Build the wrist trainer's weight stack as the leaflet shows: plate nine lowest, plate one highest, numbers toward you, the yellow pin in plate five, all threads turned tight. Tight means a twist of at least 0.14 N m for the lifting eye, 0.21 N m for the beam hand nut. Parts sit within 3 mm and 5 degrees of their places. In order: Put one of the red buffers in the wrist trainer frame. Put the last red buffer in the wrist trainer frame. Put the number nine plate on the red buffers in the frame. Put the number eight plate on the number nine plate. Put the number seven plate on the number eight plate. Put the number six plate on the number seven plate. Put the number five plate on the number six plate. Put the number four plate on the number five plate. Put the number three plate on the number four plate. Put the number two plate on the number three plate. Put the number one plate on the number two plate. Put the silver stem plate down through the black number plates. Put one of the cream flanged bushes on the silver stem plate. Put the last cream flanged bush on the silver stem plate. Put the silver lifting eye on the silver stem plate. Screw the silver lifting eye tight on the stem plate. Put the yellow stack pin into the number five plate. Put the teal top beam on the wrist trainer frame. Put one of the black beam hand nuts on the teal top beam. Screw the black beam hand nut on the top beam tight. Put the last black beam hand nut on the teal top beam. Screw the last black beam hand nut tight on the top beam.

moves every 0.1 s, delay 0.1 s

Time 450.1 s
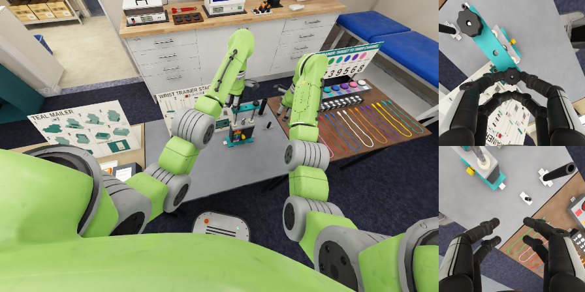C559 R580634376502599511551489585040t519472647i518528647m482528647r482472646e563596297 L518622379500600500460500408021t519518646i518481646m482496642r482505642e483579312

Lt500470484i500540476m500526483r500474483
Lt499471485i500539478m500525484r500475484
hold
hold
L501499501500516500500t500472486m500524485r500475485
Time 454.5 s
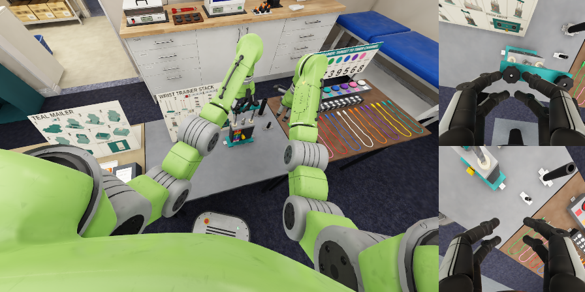C559 R580634376502599511551489585040t519472647i518528647m482528647r482472646e563597297 L524622373500600500592500540038t518527646i518473646m482483644r482518644e486584310

Lm500493502
Lr500503501
L499499499500497500500i500501500m500498500
L502499501500479500500
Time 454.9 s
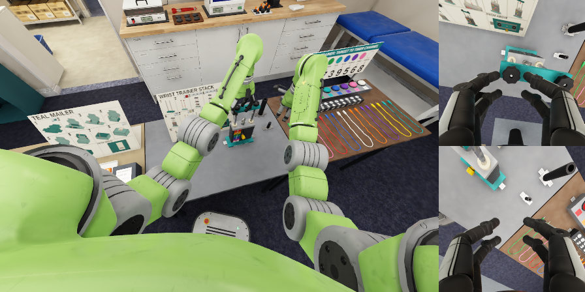C559 R580634376502599511551489585040t519472647i518528647m482528647r482472646e563597297 L524622373500600500592500540038t519527647i518472647m482474646r482526646e486584310

L504499503500459500500m500499500
L505499504500447500500
L504499505500445500500
L502499506501445500500e503493507
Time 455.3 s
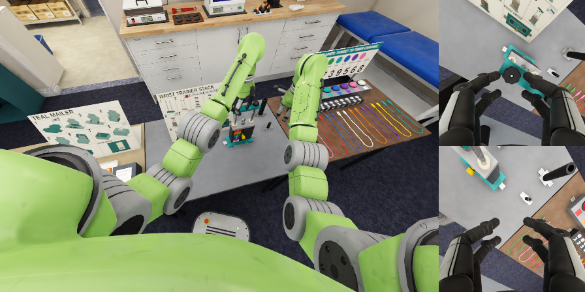C559 R580634376502599511551489585040t519472647i518528647m482528647r482472646e563597297 L525622374499600499563501578038t519527647i518472647m482473646r482526646e487580311

L500499507501446500500e503499508
L499499507500446499500e502498508
L498498507500445499500e501496508
Re501495501 L496499506500445500500e501499508
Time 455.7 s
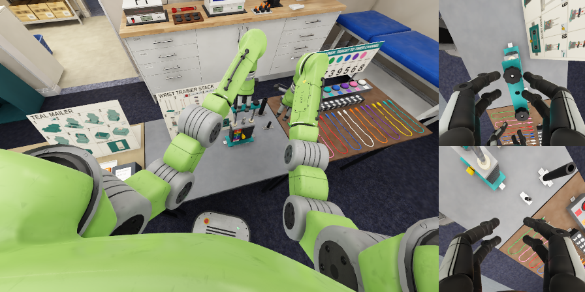C559 R580633376502599511551489585040t519472647i518528647m482528647r482472646e563596297 L526621377500600500490500600038t519527647i518472647m482473646r482526646e487577313

L494499505500446500500e500502508
L493499505501446500500e498501506
L492500503500445500500e497501505
L492499502500445500500e497499504
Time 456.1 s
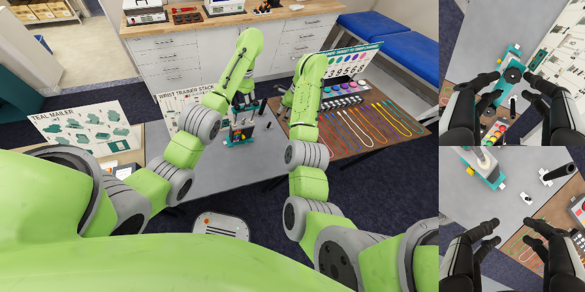C559 R580634376502599511551489585040t519472647i518528647m482528647r482472646e563596297 L525622380500600500423500564038t519527647i518472647m482473646r482526646e487577315

L491499501500445500500e496500503
L491499499500446500500e496501501
L490499497500446500500e495503500
Re500500502 L491499495500445500500e495501497
